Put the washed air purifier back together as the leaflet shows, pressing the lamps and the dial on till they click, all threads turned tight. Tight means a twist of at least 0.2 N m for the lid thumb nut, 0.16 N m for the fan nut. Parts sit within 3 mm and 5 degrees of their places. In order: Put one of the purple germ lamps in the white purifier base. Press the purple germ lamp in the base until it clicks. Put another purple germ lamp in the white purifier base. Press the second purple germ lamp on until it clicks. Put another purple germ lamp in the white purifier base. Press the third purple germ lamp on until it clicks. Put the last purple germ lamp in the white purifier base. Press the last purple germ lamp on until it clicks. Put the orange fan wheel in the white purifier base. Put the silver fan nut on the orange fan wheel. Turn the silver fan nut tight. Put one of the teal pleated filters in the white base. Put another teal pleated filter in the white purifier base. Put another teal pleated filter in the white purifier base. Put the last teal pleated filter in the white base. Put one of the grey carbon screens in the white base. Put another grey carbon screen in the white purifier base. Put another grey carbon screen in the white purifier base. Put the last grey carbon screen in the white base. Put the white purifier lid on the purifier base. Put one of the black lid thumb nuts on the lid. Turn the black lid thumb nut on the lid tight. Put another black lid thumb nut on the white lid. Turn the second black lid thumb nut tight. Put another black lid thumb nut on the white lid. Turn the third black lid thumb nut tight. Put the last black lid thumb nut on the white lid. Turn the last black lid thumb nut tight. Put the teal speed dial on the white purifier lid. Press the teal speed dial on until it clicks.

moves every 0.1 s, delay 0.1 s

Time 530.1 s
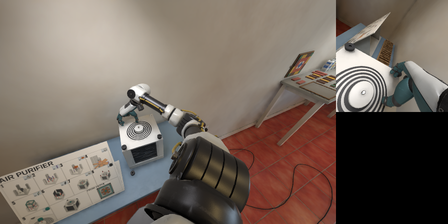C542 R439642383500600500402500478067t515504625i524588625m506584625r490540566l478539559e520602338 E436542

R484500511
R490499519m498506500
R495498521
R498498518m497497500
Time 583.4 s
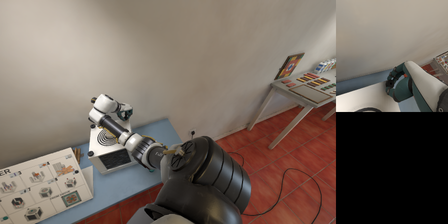C542 R432643394500600500540500592015t515530624i524561626m505559626r490543556l478542551e479614316 E436542

hold
Rt501521493i498487496m500488495
Rt500507499i499496499m500496499
Rt500499500i500501500m500501500
Rt500497500i500503500m500503500
Rt500495499i500505499m500504499
Rt500493500i499508499m501510499r500498504l500499504
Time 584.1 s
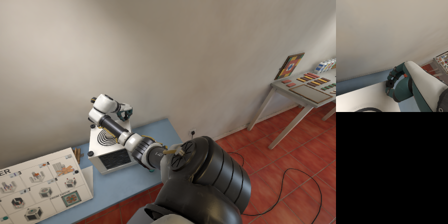C542 R432642394500600500540500591020t515528624i525563626m504562626r490543556l478542551e478614316 E436542

R501498499t500497501m501510499l500499503
Ri499503501m502505500r500498507l501498506
R501498499500496500500t500501500m501500500r500499504l501499503
R501498499500479500500i500499500r500500504l500500503
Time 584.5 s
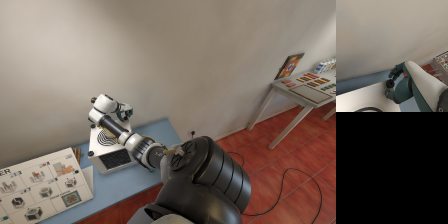C542 R432643394500600500540500592033t515523625i524571625m506572625r490541560l478540555e479614316 E436542

R501498499500461500500r500500502l500500502
R501498499500452500500m500499500r500500502
R501497499500450501500r500500502
R501498499500450501500l501500501
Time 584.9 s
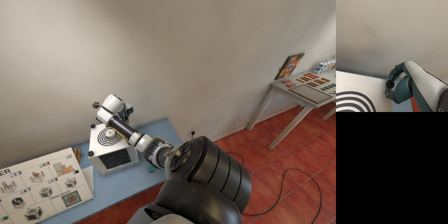C542 R432643394501600500493500600031t515524624i524570625m506570625r490541564l478539558e491618318 E436542

R500498498500450501500r500499501
R499498498500450501500
R499497498500450501500
R500497499500452500500
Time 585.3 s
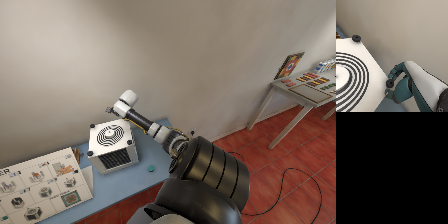C542 R432643394500600500427500569031t515524624i524570625m506570625r490540566l479539559e509614327 E436542

R500497500500455501500
R500498499499456501500
R501497500499456500500
R500497499500461500500
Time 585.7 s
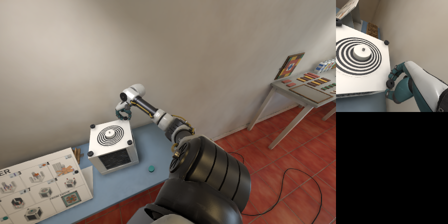C542 R432643394500600500400501507031t515524624i524570625m506570625r490540566l479539559e509605336 E436542

R499498498500469501500
R500498498500475501500
R501497498500477500500
R501497498501479500500
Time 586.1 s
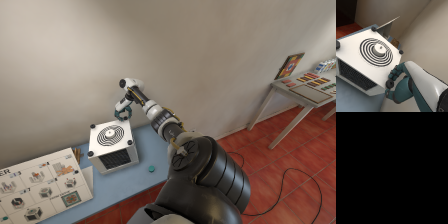C542 R432643394500600499409499459031t515524624i524570625m506570625r490540566l479539559e494596339 E436542

R500497497501486500500
R501498497
hold
hold
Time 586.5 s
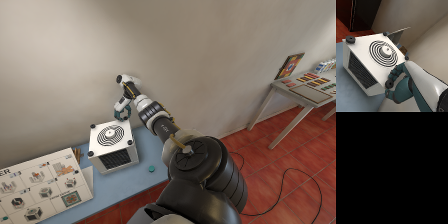C542 R432643394500600500420499441031t515524624i524570625m506570625r490540566l479539559e485588340 E436542

hold
hold
R501497497
R501496496
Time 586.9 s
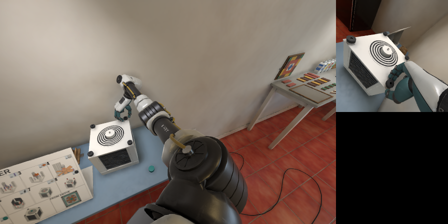C542 R432643394500600500419500441031t515524624i524570625m506570625r490540566l479539559e484588340 E436542

R502497496
hold
hold
hold
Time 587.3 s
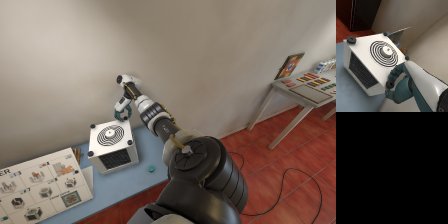C542 R432642394500600500419500441031t515524624i524570625m506570625r490540566l479539559e486590340 E436542

Rt500504500i500495500m500495500
hold
Rt500504500i500495500m500495500
Rt500503500i500495500m500495500
Rt500499500i500495500m500495500
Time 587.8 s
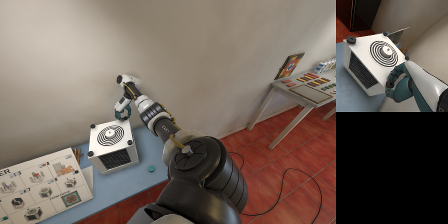C542 R432642394500600500419500441023t515527624i524565625m506565625r490540566l479539559e486590340 E436542

Ri500495500m500499500
Rt500504499i500498499m500498499
Rt501517496i499495498m500493497r500501498l500500499
Rt503527491i498490496m499488495r500500497l500500497
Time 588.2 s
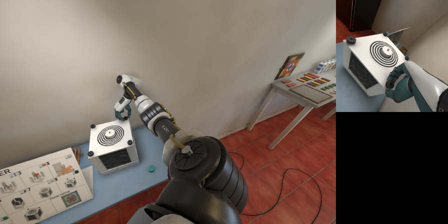C542 R432642394500600500419500441020t515526624i524561626m506563626r490540566l479539559e486590340 E436542

Rt502521494i498491497m499490496r500500497
Ri498490497m500489496r500500497l501500497
Rm500489495r500500497
R500497498500503500500r500500497l501501498
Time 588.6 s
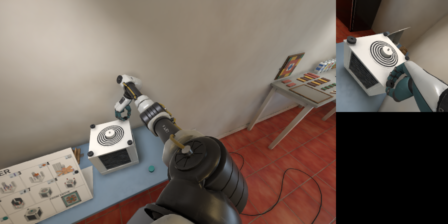C542 R432642394500600500419500441017t515530624i523561625m506562625r490540562l479540556e486590340 E436542

R501498498500508500500r500500497l500500498
R501498498500515500500t501522492l500500498
R501498498500522500500t502524492i498488496m500488495r500501497l500500498
R501498498500526500500t501520494i499491497m500490496l500501498
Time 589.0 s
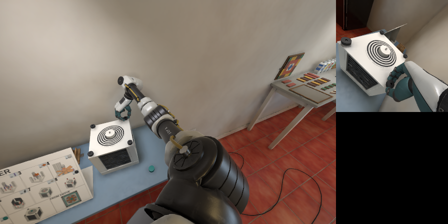C542 R432642394500600500413500451017t515529624i523561625m506562625r490540559l479540553e491594340 E436542

R501498498500528500500t502521493i499490496m499489495
R501498498500528500500t502524491i498489496m499487494r499501499l500501499
R501498498500528500500t503527489i498488495m499485493l500501499
R501497498500528501500t504528489i498487495r500502499
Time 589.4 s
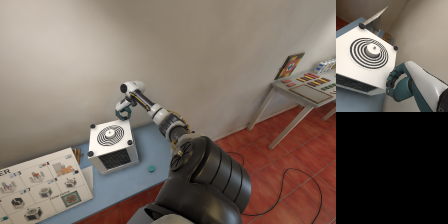C542 R432642393500600500401500489016t514530624i524560625m506562625r490541557l478541551e505603337 E436542

R500497498500528501500
R500497498500528500500
R500497498500528500500
R501497498500528500500
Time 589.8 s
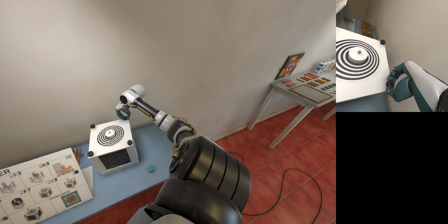C542 R432642393500600500405500530016t514530624i524560625m506562625r490543556l478542551e513608333 E436542

R501497498500528499500
R501497498500528499500
R501497498500528500500
R501497498500529500500
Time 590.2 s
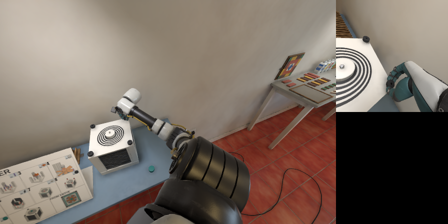C542 R432642393499600500425500566016t514531624i524560625m506563626r490543556l478542551e511614328 E436542

R501497498500529499500
R501497498500528499500
R501497498500528499500
R501497498500528499500
